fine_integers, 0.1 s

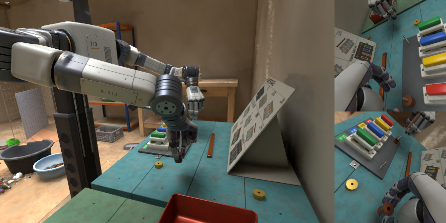R 562 -218 877, 0 0 -100, -2 100 0, 16, tips 15 30 124, 24 60 125, 6 61 125, -10 40 63, -21 39 57. L 513 119 897, -1 -1 -100, -47 88 0, 34, tips 15 -22 124, 24 -72 125, 7 -72 125, -10 -40 64, -22 -39 58. Base. Camera 734 -684 1138, -38 89 -25, 92 38 -5
56195,-21819,87693,-386,31387,5,1573,1480,2990,12359,2413,5984,12532,586,6142,12462,-952,4009,6342,-2099,3894,5708,51268,11938,89745,7587,-30343,39,3435,1514,-2227,12447,2353,-7173,12527,661,-7151,12534,-984,-4015,6432,-2168,-3920,5773,0,0,0

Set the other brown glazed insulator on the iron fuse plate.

54315,-16325,89093,-393,31424,18,119,1680,4390,11935,2209,5175,12327,541,5537,12270,-955,4014,6124,-1999,3994,5408,51307,12162,89745,11516,-29178,51,3415,1520,-2191,12449,2343,-7223,12519,656,-7205,12538,-987,-4027,6514,-2165,-3920,5899,1,-9,1
